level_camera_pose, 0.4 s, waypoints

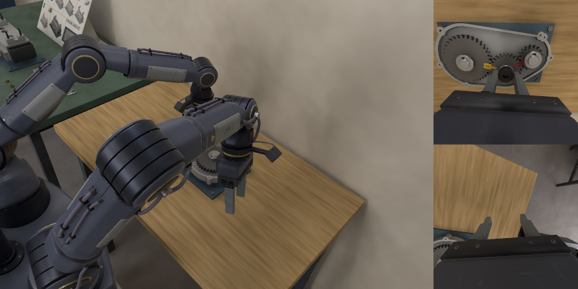R 87 644 507, 7 95 -29, -41 -24 -88, 64. L -7 720 835, 0 100 0, -65 0 76, 33. Base. Camera 814, 4 68 74, 100 -6 0
R522661377507595471459476412064 L498680459500600500435500576033 B500500500

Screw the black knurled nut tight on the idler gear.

L498680459499600501523499597000
